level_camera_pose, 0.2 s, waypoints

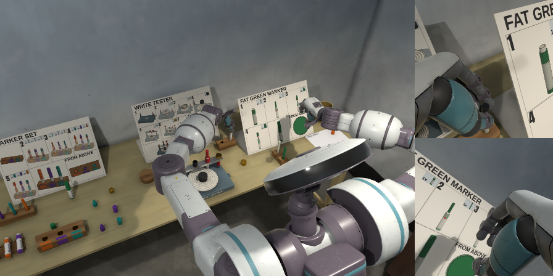R 484 1068 1338, 1 88 48, -19 -46 86, 31, tips 21 33 153, 34 84 155, 9 83 154. L 128 1183 1378, 45 89 7, 15 0 -99, 7, tips 21 -44 154, 34 -72 155, 9 -71 154. Base. Camera 1309, 1 67 74, 100 -1 0
R621767584501588548481454586031t500500500i500500500m500500500 L532796595545589507515500401007t500500500i500500500m500500500 B500500500

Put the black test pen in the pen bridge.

Rt500500501m500500499 L532796595545589507515500401006t500501500m500504500
